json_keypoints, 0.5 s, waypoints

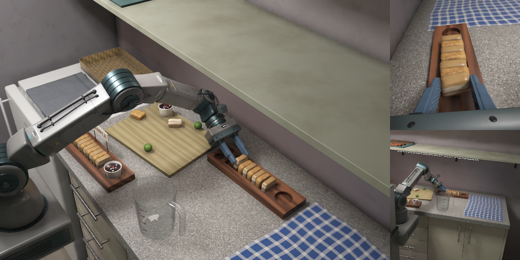R 707 -230 57, 1 -87 -49, -100 -2 0, 43. Base. Camera -56 -1026 979, 48 65 -60, 81 -59 0
{"arm": {"points": [704.9, -125.4, 115.2, 738.2, -229.7, 56.7, 675.0, -230.6, 56.6]}, "base": [0.0, 0.0, 0.000]}

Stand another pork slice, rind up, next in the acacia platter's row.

{"arm": {"points": [707.6, -131.1, 100.9, 738.8, -235.9, 42.5, 676.1, -235.8, 42.3]}}
